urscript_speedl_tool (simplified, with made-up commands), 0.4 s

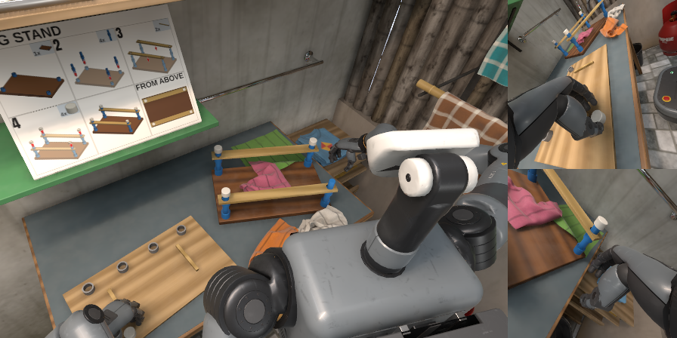R 380 853 891, 0 100 0, -63 0 78, 46, tips 17 16 123, 26 78 124, 6 78 124, -15 78 121. L -253 891 296, 2 100 6, -41 6 -91, 36, tips 17 -21 123, 26 -73 125, 6 -73 124, -15 -73 121. Base. Camera 1730, 5 71 70, 100 -7 0

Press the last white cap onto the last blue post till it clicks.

right: speedl(in_tool([0.000, 0.000, 0.000, 0.00, 0.00, 0.00]), a=5)
right: rq_move(133)
right: set_thumb([0.000, 0.000, 0.000])
right: set_index([0.000, 0.000, 0.000])
right: set_middle([0.000, 0.000, 0.000])
right: set_ring([0.000, 0.000, 0.000])
left: speedl(in_tool([0.001, 0.000, 0.021, 0.00, 0.01, 0.01]), a=5)
left: rq_move(160)
left: set_thumb([0.000, 0.000, 0.000])
left: set_index([0.000, 0.000, 0.000])
left: set_middle([0.000, 0.000, 0.000])
left: set_ring([0.000, 0.000, 0.000])
set_base([0.000, 0.000, 0.000])
